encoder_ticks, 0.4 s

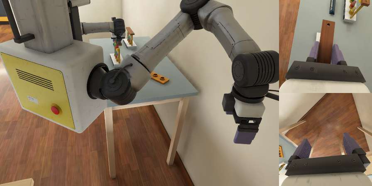R joints 130 22 63 122 63 79 -77, 37 -607 308, 9 -12 -99, -96 -27 -6, 94. L joints 89 22 -87 74 -137 93 89, 719 182 191, 56 45 -70, 63 -78 0, 37. Torso joints 265. Base. Camera -409 -503 658, 75 32 -58, 42 -90 5
3530,2304,2764,3440,2763,2946,1172,94,3065,2293,1054,2889,490,3101,3066,37,265,0,0,2048

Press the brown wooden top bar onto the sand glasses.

3530,2303,2764,3441,2763,2947,1172,94,3045,2280,1047,2835,474,3071,3069,26,265,0,0,2048
